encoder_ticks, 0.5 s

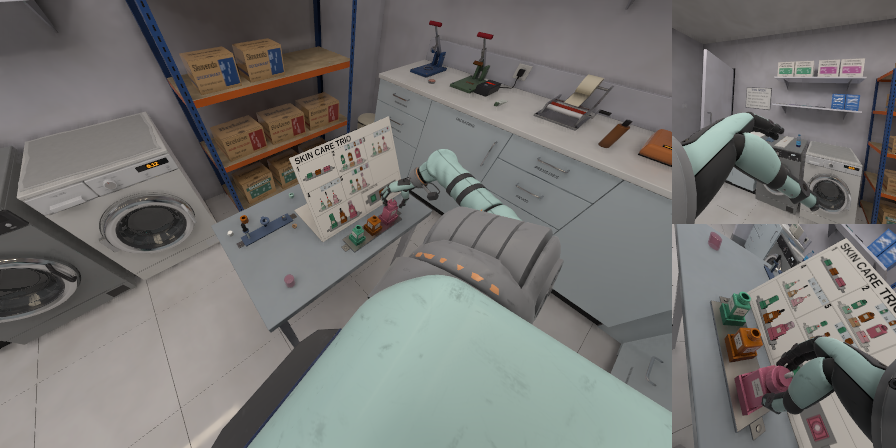R joints -23 51 32 84 110 -82 -36, 250 -599 93, 0 0 -100, 92 39 0, 38, tips 13 14 104, 20 64 105, 5 65 105. L joints -45 55 69 130 118 -45 49, 283 452 471, 65 -61 -46, -76 -51 -40, 81, tips 13 10 103, 18 -89 104, 3 -89 105. Torso joints 410. Base. Head -49 51. Camera 43 -58 656, 41 -47 -78, -75 -66 0
1792,2628,2408,3003,3296,1110,1642,38,13,14,104,20,64,105,5,65,105,1532,2677,2832,3531,3386,1541,2602,81,13,10,103,18,-89,104,3,-89,105,410,0,0,2048,1495,2629

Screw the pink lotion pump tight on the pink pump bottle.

2049,2753,2200,2685,3616,591,1230,36,13,16,104,20,63,105,6,63,105,1531,2677,2833,3531,3386,1541,2603,81,13,10,103,18,-89,104,3,-89,105,409,0,0,2048,1496,2629
